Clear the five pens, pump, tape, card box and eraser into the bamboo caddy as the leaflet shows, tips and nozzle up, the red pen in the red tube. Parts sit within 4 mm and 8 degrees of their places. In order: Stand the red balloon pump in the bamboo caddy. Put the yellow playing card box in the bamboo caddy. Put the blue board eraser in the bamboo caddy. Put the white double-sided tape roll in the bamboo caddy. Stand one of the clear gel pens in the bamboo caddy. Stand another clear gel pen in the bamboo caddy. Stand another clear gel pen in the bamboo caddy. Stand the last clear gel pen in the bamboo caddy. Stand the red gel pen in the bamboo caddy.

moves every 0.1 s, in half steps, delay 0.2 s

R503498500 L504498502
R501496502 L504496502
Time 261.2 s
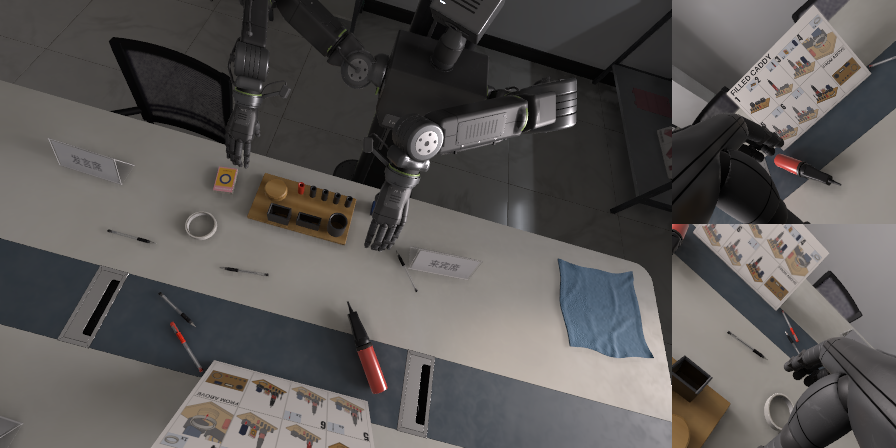C566 R470666376500600500476500403080t513490603i518589604m503590605r489590602l476588586e476621473 L542643319500600500524500597081t513510603i518411604m503410605r489410602l476412586e620599368

R502488503e499492498 L503490500e497492500
R502476503e500480500 L501478502e497480500
R504464502e499466498 L502466503e497468500
R503456500e499458498 L502456503e497460500
R503446500e499454498 L504446502e497454500
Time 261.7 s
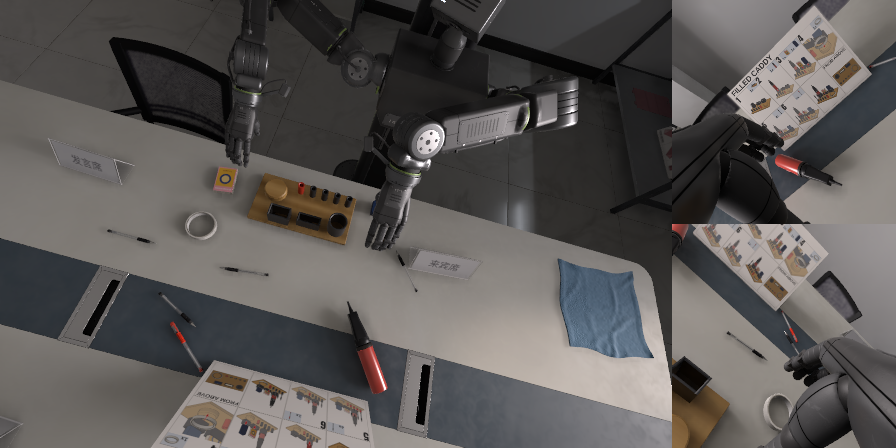C566 R470664376500600500476500403080t513490603i518589604m503590605r489590602l476588586e476619474 L542641319500600500524500597081t513510603i518411604m503410605r489410602l476412586e620597368

R503438500e499450498 L503438500e497452500
R504438502e499450498 L503438500e497450500
R502444503e499450498 L502444503e497450500
R501448502e499450498 L502450503e497450500
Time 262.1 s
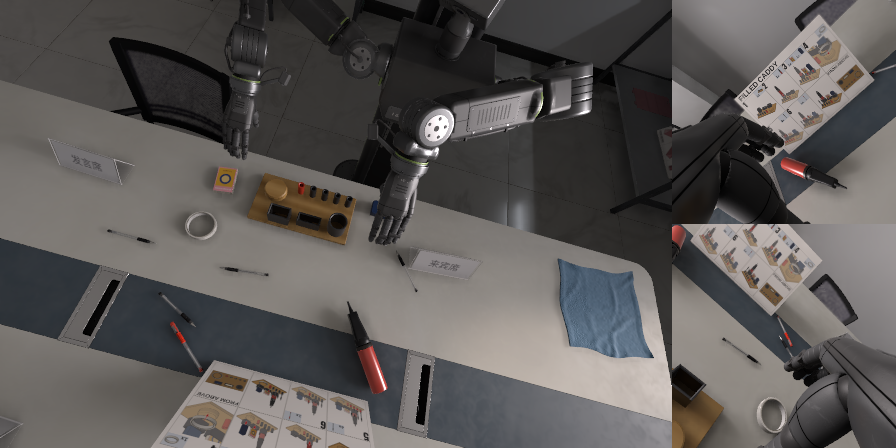C566 R470655376500600500476500403080t513490603i518589604m503590605r489590602l476588586e476611473 L542632319500600500524500597081t513510603i518411604m503410605r489410602l476412586e620589368

R501450502e499450498 L502450503e497450500
R503448500e499450498 L503448500e497450500
R504446502e499450498 L503446500e497450500
R504444502e499450498 L504444502e497450500
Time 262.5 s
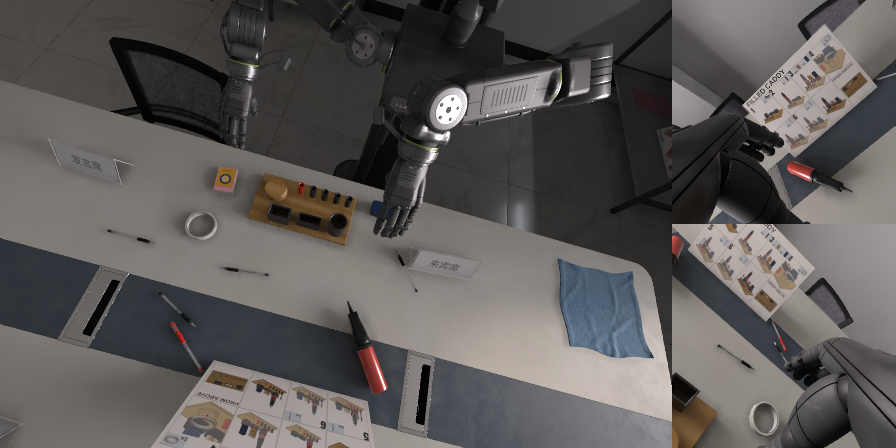C566 R470645376500600500476500403080t513490603i518589604m503590605r489590602l476588586e476602473 L542623319500600500524500597081t513510603i518411604m503410605r489410602l476412586e620580368

R502448503e499450498 L504448502e497450500
R501448502e499450498 L504448502e497450500
R501448502e499450498 L502448503e497452500
R503448500e499452498 L502450503e497452500
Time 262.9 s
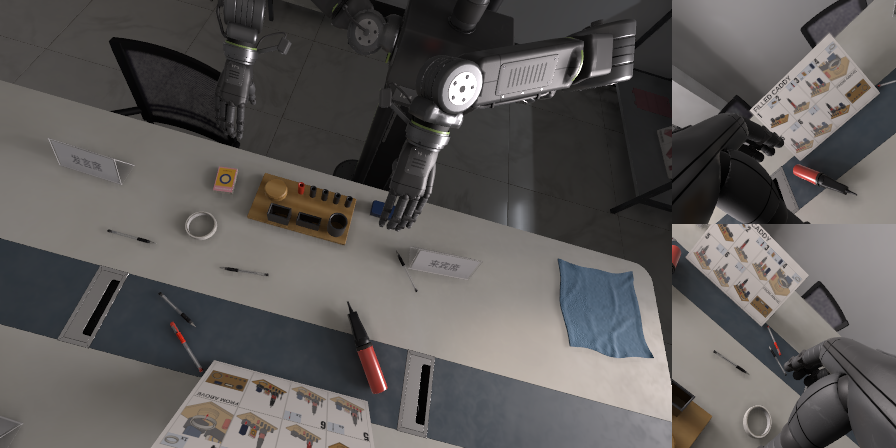C566 R470636376500600500476500403080t513490603i518589604m503590605r489590602l476588586e476593474 L542613319500600500524500597081t513510603i518411604m503410605r489410602l476412586e620570368

R504450502e499452498 L502450503e497452500
R504450502e499452498 L504450502e497452500
R504450502e499452498 L504450502e497454500
R502452503e499454498 L503452500e497454500
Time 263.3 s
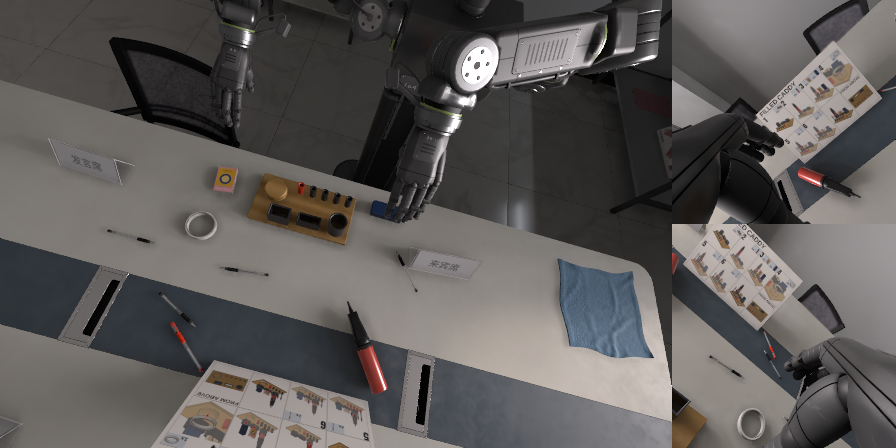C566 R470627376500600500476500403080t513490603i518589604m503590605r489590602l476588586e476583473 L542604319500600500524500597081t513510603i518411604m503410605r489410602l476412586e620561368

R501450502e499452498 L503450500e496454498
R501448502e499452498 L504448502e496452498
R503448500e499452498 L504448502e499452498
R504450502e499452498 L504452502e497452500
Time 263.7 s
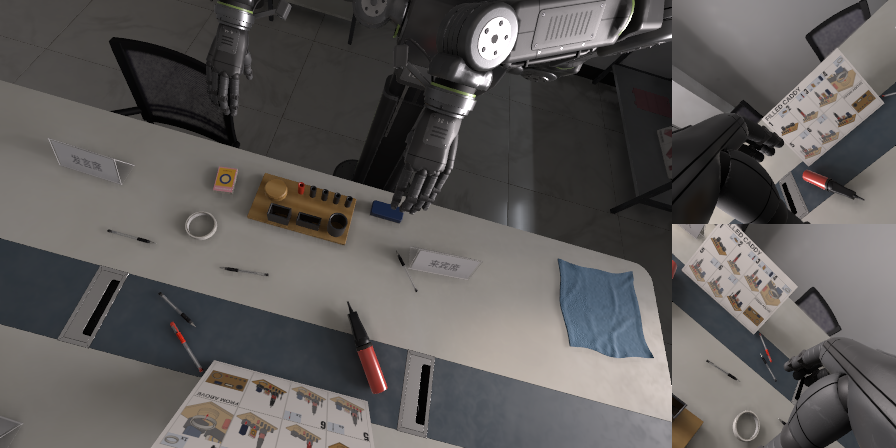C566 R470618376500600500476500403080t513490603i518589604m503590605r489590602l476588586e476575474 L542596319500600500524500597081t513510603i518411604m503410605r489410602l476412586e620553368

R504458502e499452498 L502458503e498454497
R504468502e499458498 L502468503e498460497
R504478502e499474498 L504480502e498474497
hold
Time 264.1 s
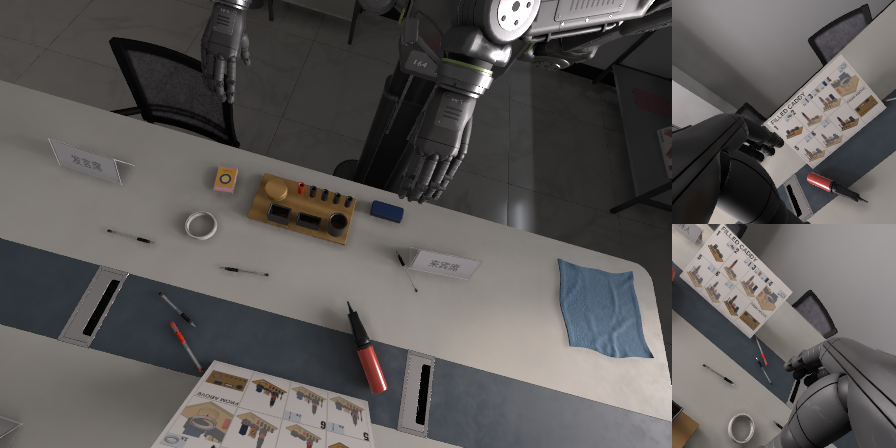C566 R470609376500600500476500403080t513490603i518589604m503590605r489590602l476588586e476566474 L542587319500600500524500597081t513510603i518411604m503410605r489410602l476412586e620544368

hold
hold
hold
B504495497
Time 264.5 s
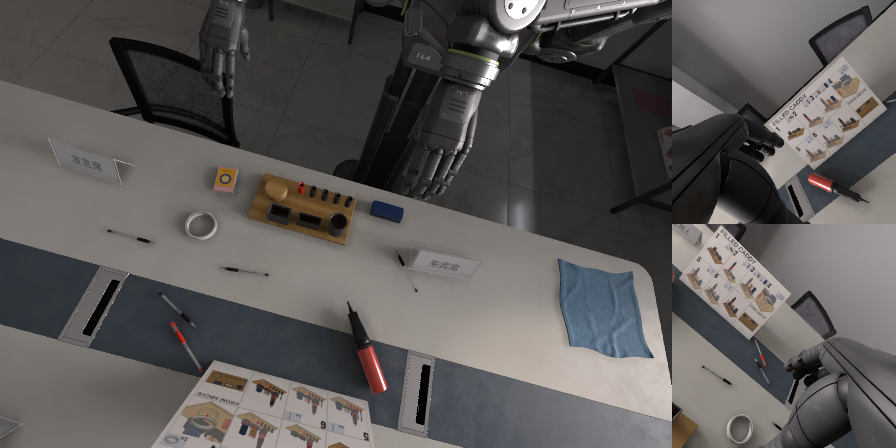C566 R470607376500600500476500403080t513490603i518589604m503590605r489590602l476588586e476562474 L542585319500600500524500597081t513510603i518411604m503410605r489410602l476412586e620540368

B511487491
B519477485
B526468480
R488506497 B532460475
